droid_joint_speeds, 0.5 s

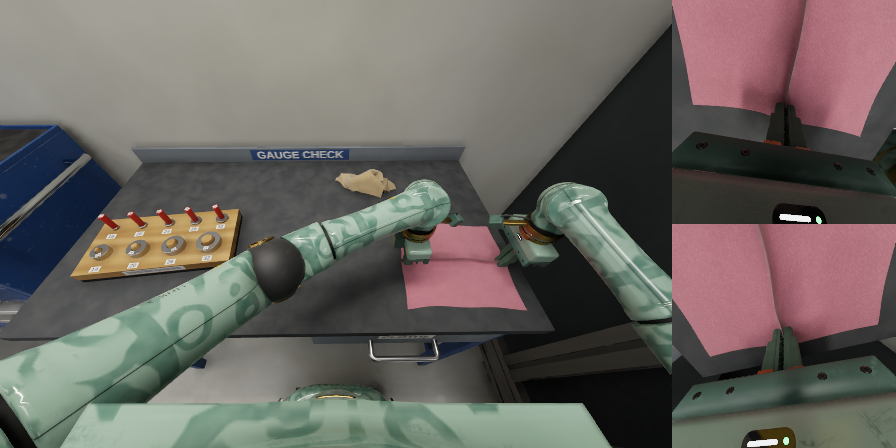R joints 22 51 -12 100 98 -125 -28, 429 -426 834, 0 0 -100, 100 -4 0, 3. L joints 63 -23 -68 51 79 -107 8, 435 -186 834, 0 -11 -99, -100 4 0, 3. Torso joints 314. Base. Head 0 52. Camera 150 0 1343, 62 0 -79, 0 -100 0

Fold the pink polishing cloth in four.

[0.20, 0.17, -0.14, 0.12, 0.33, -0.16, 0.28, 0.95, 0.10, 0.07, 0.10, 0.25, 0.23, -0.34, 0.25, 0.95, 0.001, 0.000, 0.000, 0.000, 0.00, 0.00]
